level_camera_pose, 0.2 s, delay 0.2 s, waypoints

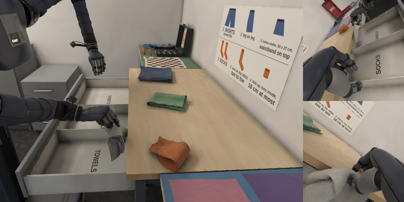R -129 449 666, 62 78 6, 78 -63 7, 0, tips 15 40 123, 16 59 126, 7 45 63, -10 43 56, -22 41 51. L -305 379 1097, 12 97 -23, -45 26 85, 25, tips 15 -26 125, 21 -67 126, 4 -67 126, -13 -67 122, -27 -70 109. Base. Camera 624, 2 45 89, 100 -4 0
R468612416562578506578437507000t500500500i500500500m500500500r500500500l500500500 L424595524512597477455526585025t500500500i500500500m500500500r500500500l500500500 B500500500

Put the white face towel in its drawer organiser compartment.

R469622416564576505576435507000t504527487i505471485 L424595524512597477453526585026t500500499
